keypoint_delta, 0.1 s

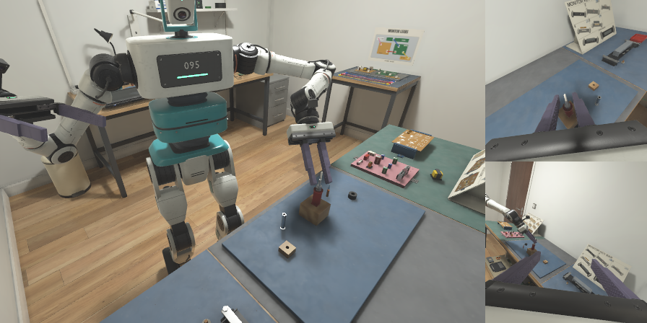R -344 205 464, 95 15 -28, -24 -22 -94, 128. L 215 413 559, 11 64 -76, -99 0 -15, 32. Base. Camera 560, 0 53 85, 100 1 0

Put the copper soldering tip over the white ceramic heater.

R500500500 L499501509 B500500500
